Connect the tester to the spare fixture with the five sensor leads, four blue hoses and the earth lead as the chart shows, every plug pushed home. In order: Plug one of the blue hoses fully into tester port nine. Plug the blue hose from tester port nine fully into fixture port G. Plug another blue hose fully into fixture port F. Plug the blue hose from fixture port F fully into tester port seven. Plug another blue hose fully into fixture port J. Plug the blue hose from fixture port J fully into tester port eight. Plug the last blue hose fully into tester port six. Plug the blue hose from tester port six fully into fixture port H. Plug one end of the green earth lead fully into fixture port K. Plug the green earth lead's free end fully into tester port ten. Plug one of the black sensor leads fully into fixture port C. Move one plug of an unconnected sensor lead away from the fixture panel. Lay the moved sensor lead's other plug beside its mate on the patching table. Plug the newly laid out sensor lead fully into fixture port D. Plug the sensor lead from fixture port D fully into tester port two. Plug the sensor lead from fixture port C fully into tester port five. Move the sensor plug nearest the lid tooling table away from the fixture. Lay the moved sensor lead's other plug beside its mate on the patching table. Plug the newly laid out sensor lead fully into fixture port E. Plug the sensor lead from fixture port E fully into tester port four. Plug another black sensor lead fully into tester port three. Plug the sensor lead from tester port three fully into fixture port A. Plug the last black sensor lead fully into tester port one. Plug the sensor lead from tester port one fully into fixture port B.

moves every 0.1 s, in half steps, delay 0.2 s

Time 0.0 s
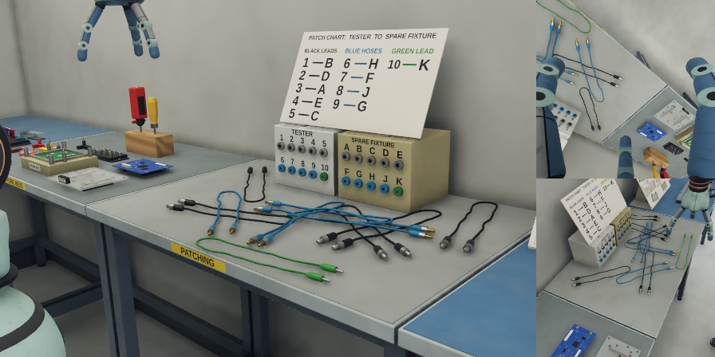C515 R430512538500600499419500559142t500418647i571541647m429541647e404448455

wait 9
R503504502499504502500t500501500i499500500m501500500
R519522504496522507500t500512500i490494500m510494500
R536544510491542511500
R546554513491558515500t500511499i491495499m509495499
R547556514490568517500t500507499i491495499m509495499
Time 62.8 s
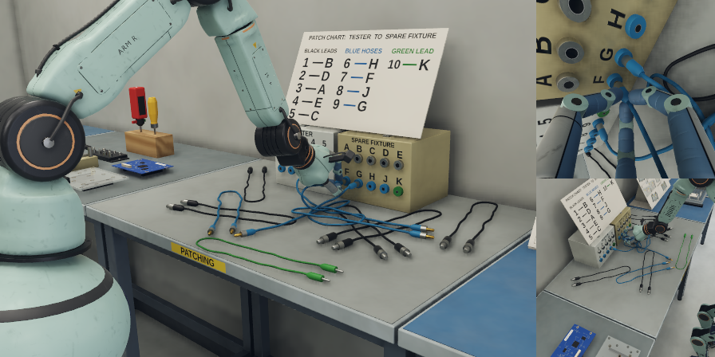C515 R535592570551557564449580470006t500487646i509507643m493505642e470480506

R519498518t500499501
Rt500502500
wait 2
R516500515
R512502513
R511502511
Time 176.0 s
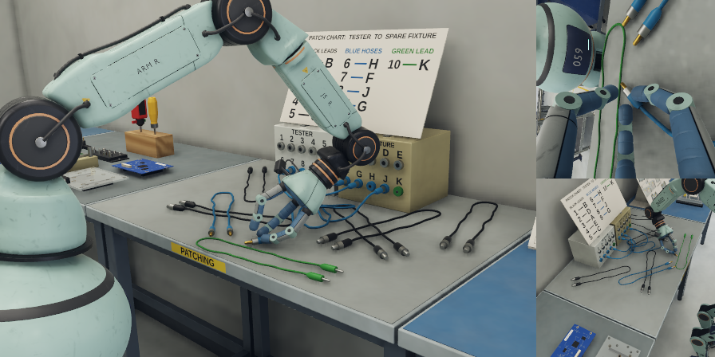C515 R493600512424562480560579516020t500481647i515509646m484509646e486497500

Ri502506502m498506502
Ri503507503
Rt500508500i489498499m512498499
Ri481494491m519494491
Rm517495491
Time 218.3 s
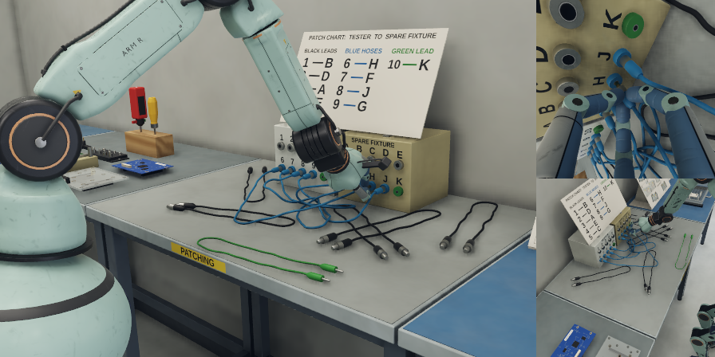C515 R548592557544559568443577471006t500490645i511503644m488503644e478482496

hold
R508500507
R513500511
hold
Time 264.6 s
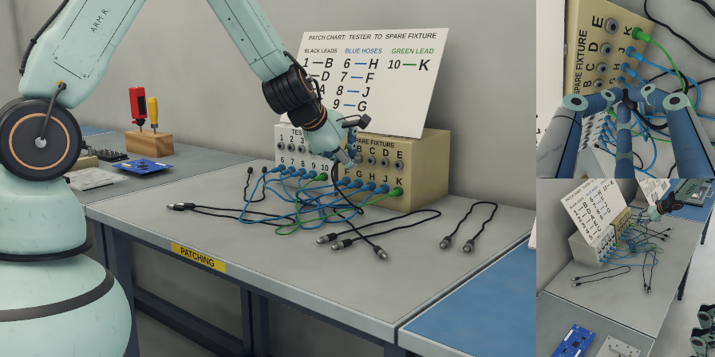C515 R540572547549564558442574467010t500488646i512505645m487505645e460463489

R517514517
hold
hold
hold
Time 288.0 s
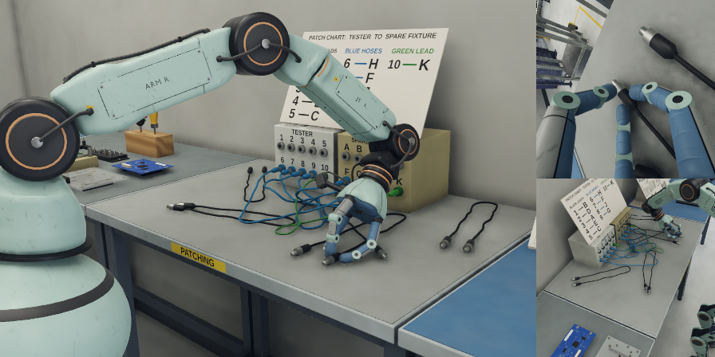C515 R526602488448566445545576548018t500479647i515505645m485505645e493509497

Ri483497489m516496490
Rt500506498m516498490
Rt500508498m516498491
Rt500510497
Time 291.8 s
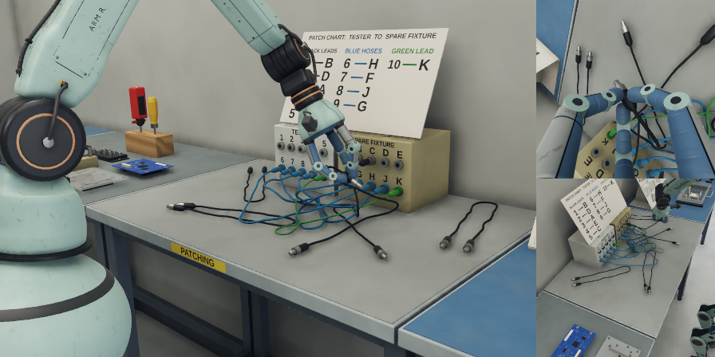C515 R535572515544587480437547562009t500488646i511504643m487504644e453459491

R509496527505448491500
R509498527504450491500
R509498527504450491500
R510500530504448489500
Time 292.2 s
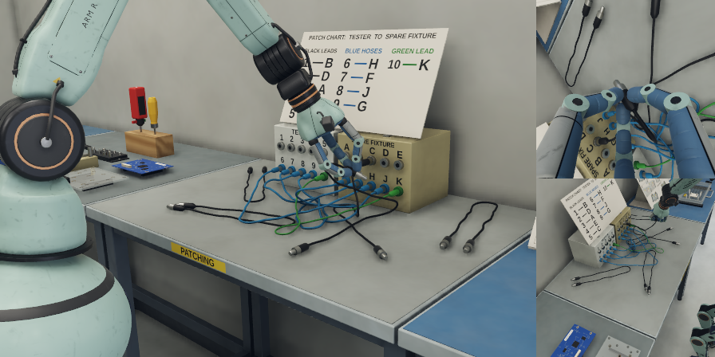C515 R537571521553585503420549534009t500488646i511504643m487504644e450457488

R513500528505450487500
R514502531504450484500
R515504534505450483500
R517504534505452481500
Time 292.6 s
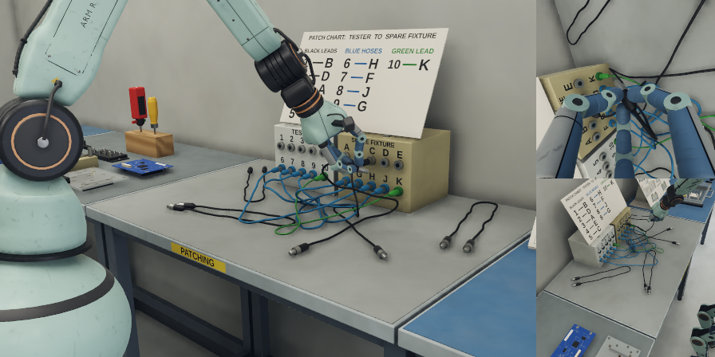C515 R539571528554580526417555503009t500488646i511504643m487504644e452457486

R520506536506452479500
R524512537507452477500
R530518539506458479500
R535522542507468483500
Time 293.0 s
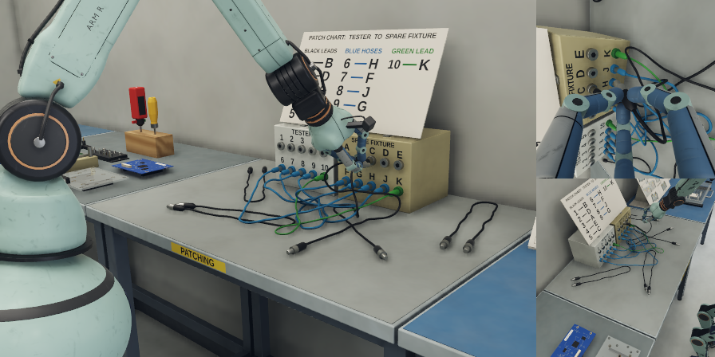C515 R543572537551571548429567476009t500488646i511504643m487504644e458461486

R533524536506480490500
R528522528
R519514518501498498500
hold
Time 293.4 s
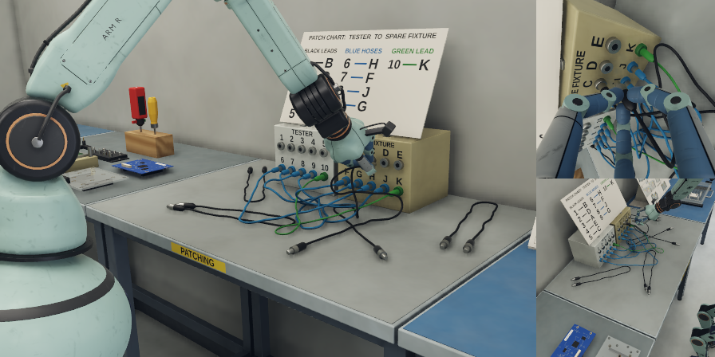C515 R549576546545563563446576463008t500489646i511504643m487504644e469469488

hold
R500500500
hold
R502500501503500499500
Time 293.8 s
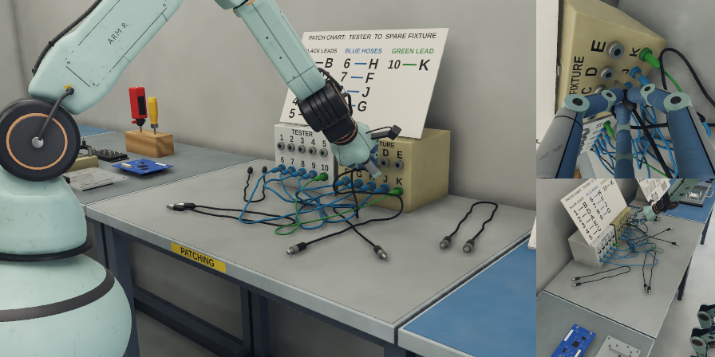C515 R552578548545562564447576463008t500489646i511504643m487504644e471471490

R506498502506502496500
R507496503507502492500
R509496504508500490500
R509496504507500492500
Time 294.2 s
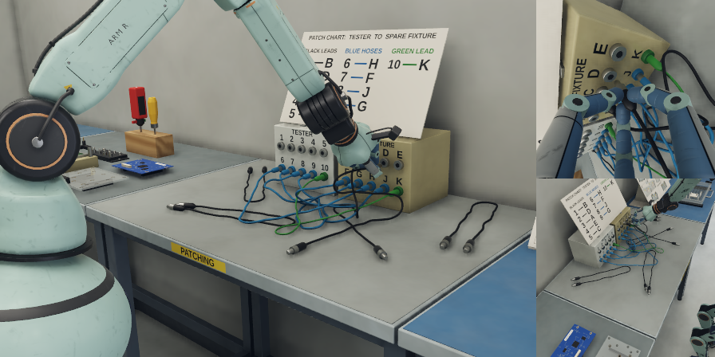C515 R553577549547560565448578466008t500489646i511504643m487504644e472472490

R507500505504502495500
R502502507
R500504506
R500504506
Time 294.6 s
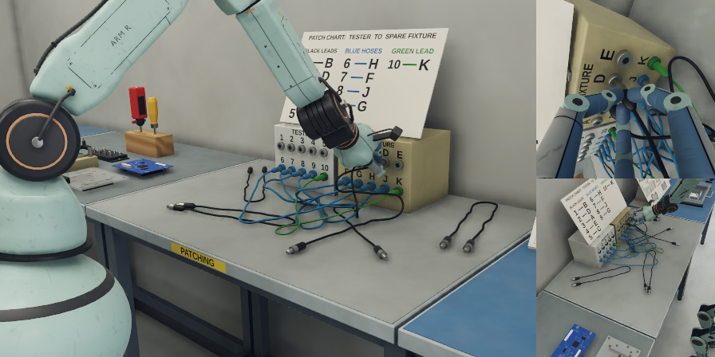C515 R554577550550555567452582469008t500489646i511504643m487504644e473473490

R502502505
R505502504
R505500504
R505500504
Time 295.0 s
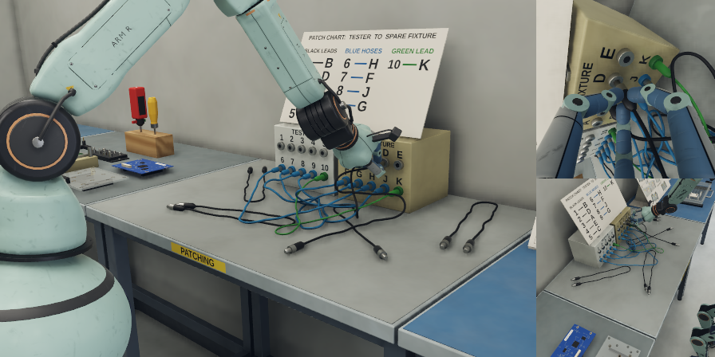C515 R554577551550555567452582469008t500489646i511504643m487504644e473474491

hold
hold
R506498507
R511498511
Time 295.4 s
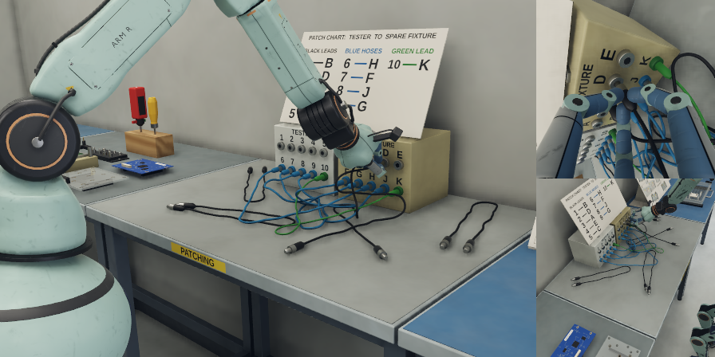C515 R555577551550555567452582469008t500489646i511504643m487504644e473474491

hold
hold
hold
R503500503t500489501i507506504m495506503
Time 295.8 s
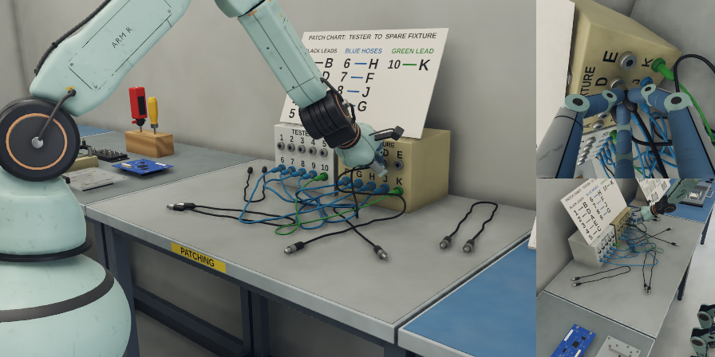C515 R556577552550555567452582469008t500490646i511505643m487504644e474474491

R500500500t500488501i508507505m494507504
R498500499t500488501i509507505m493508504
R493502495499502504500t500497500i505503502m494507503
R487500489496502505500t500501500i500500499
R484500487494502504500
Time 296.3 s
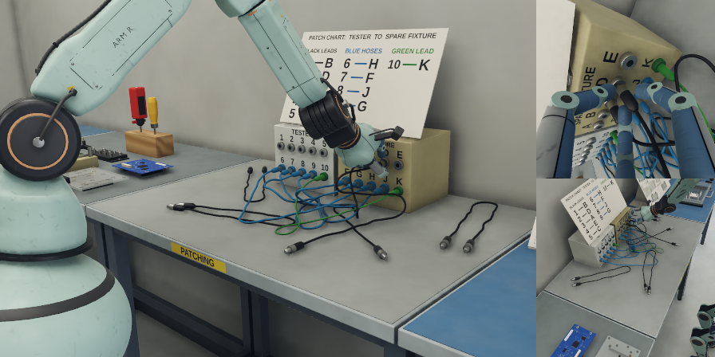C515 R556577552550555567451582469026t500478647i519511648m483509647e473474491

R490500492497502503500i498499499
Ri499499500
hold
Rm499501500
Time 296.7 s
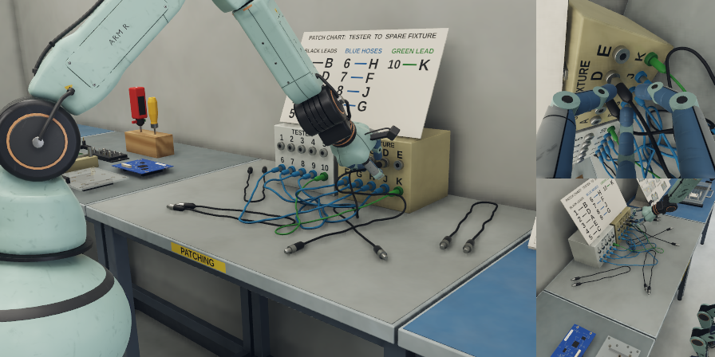C515 R553577550550558564449580468027t500479647i518511647m481513648e471472490

Rt500507500i492495500m508494499
Ri481489489m518488490
Ri481489489m518488490
Ri482490488m518489488
Rt500503499i482491486m518490487
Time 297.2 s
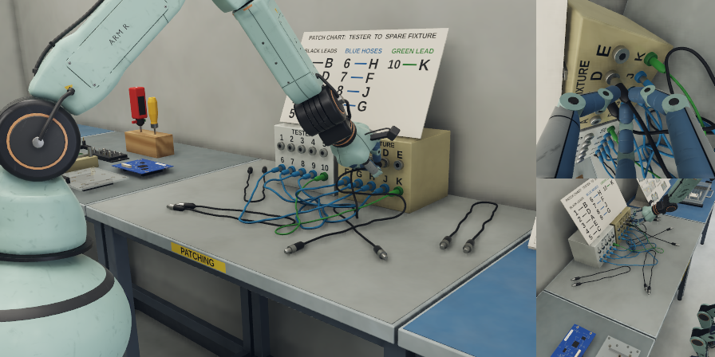C515 R553577550550558564449579468008t500485647i509504644m489506644e471472490

Rt500505499i482492487
Rt500507498i482493487m518492488
Rt500509497
Rt500510496
Rt500511495m517492488
hold
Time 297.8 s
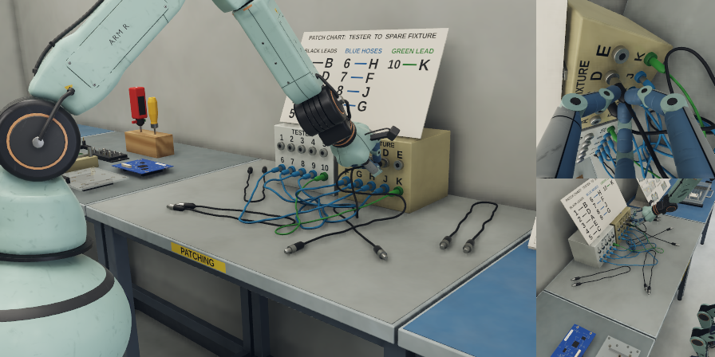C515 R553577549550558564449580468006t500486647i508503643m490505643e471472490

hold
R504500506
R509500510
R514500514
R515502517
R517502517t500498500
R518502520500500500500
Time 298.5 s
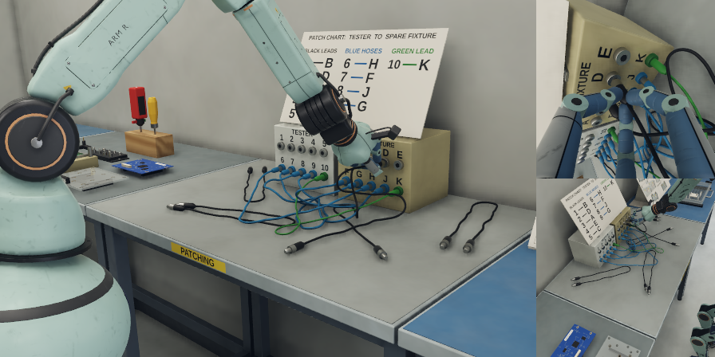C515 R554577550550558564448579468006t500488646i508505643m490507643e472472491

Rt500496501
Rt500497501
Rt500499501
Rt500502501
Rt500495499i502502501m497502502
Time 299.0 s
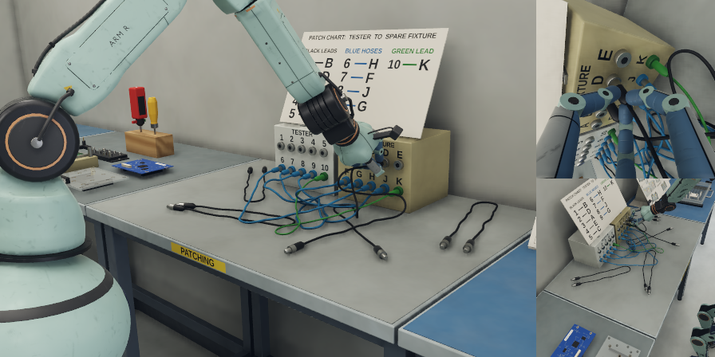C515 R555578551549559564448579467009t500483647i508504642m490506643e472473491

R507500509t500494499i514508506m489506505
R501502503t500493498i516509506m487506505
R494506498t500498500i515508505m488505504
R490502492i504502501
R489496489i497498499
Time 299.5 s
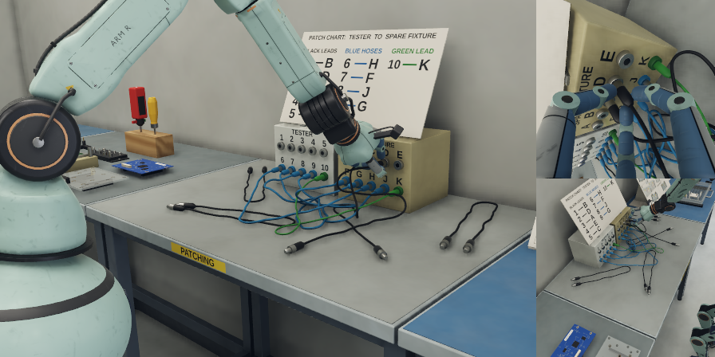C515 R555577551549559564448579467025t500478646i518510646m483510646e472473491

R486490486
R477478472499502502500i496498499
R468468460498508506500m499502501
R465468458495530517500m504499499
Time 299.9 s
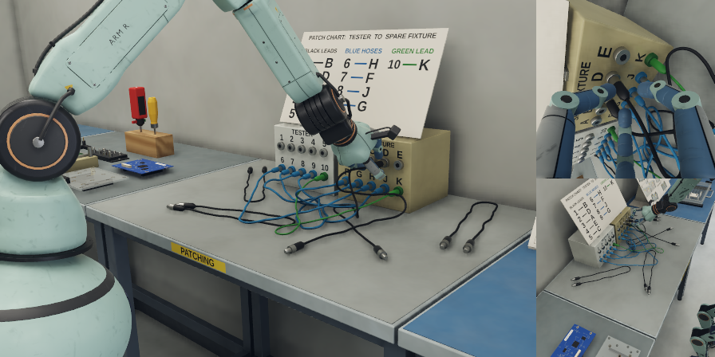C515 R553577549550558564448579468031t500478647i520512647m477512648e471471490

R463478462494554532500m505497498
R466486467494564538500m505497498
R470494471494568538500
R473500475493572534500
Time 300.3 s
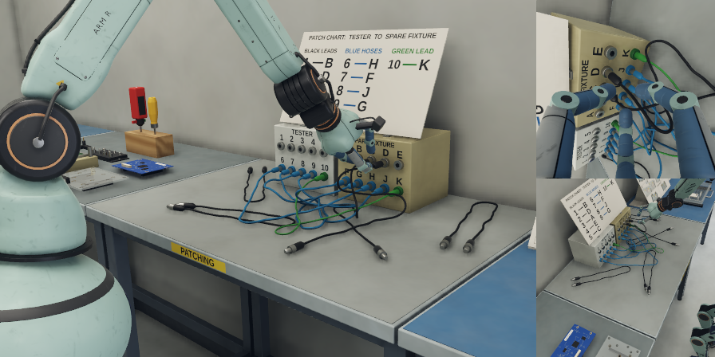C515 R546571540554566551433571479029t500478647i519511647m479513648e460462487

R476502478495574530500
R478506481493576523500
R479506483493576519500
R481508484493576517500
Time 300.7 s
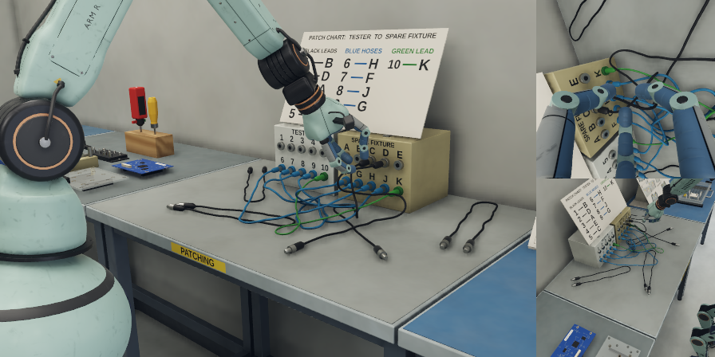C515 R540570533554582520416551518027t500478647i519511647m481511647e452458489

R483510483493576517500
R485512483492576516500
R484512485489576513500
R484514485487576510500
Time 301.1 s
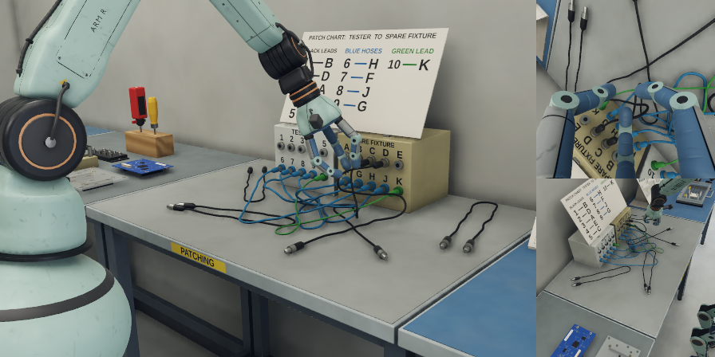C515 R535572528544589487433543560027t500478647i519511647m481511647e454461495

R486516486487576510500
R489516485485576511500
R489516483481576510500
R488520482479574509500
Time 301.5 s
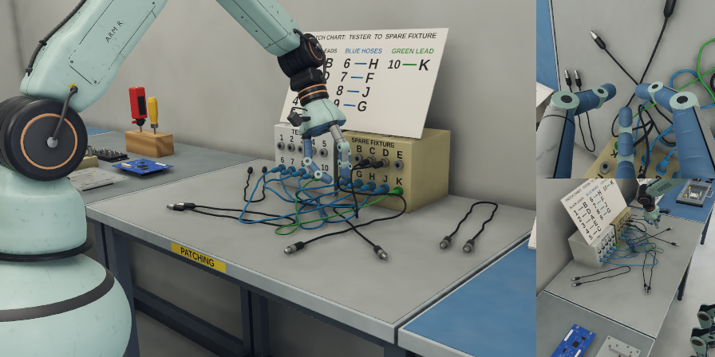C515 R531575523521589460472545585027t500478647i519511647m481511647e462471503

R486522482479572511500
R486524480476570512500
R487526478471570514500
R486534475467568517500
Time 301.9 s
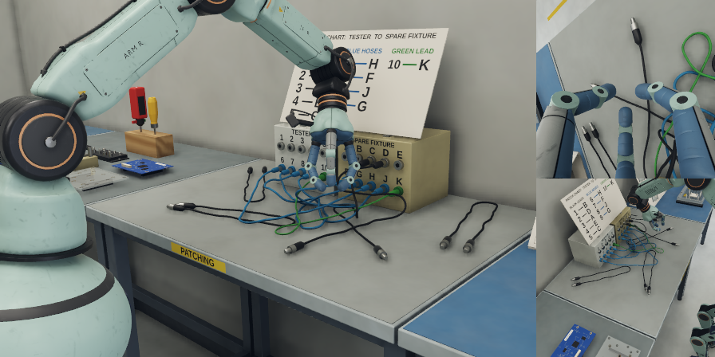C515 R528578519487582445516557581027t500478647i519511647m481511647e474486508

R484540475467560519500
R483540476478538513500
R484536481492516505500
R487520489
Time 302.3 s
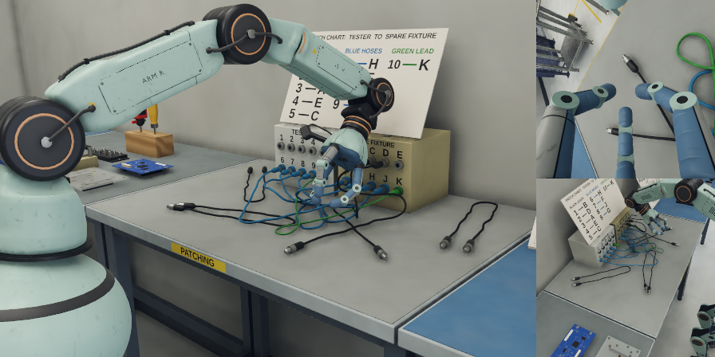C515 R523585514450565443542576550027t500478647i519511647m481511647e487508509

hold
hold
hold
R485508488500502500500t500501500i499499500m501500500
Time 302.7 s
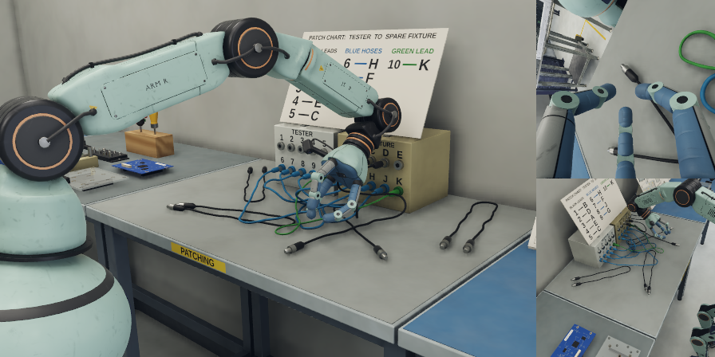C515 R521589511444562444543579544027t500478647i519511647m481511647e488511508

R471518476500504500500
R466526467500504500500
R466530467500504500500
R471530476
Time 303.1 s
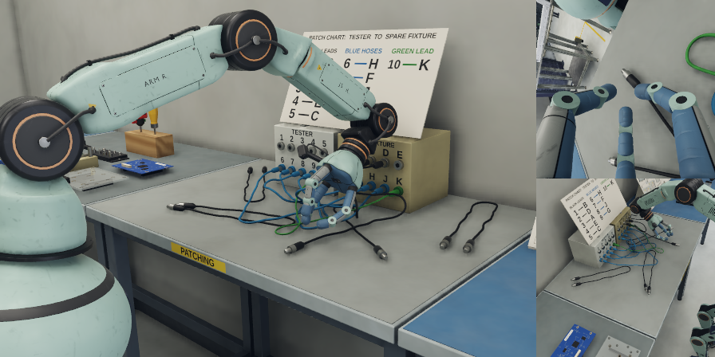C515 R517592508443561445544579543026t500479647i518510647m482511647e488508507

R482530486500502500500
R490532492
R497534497
R500520500
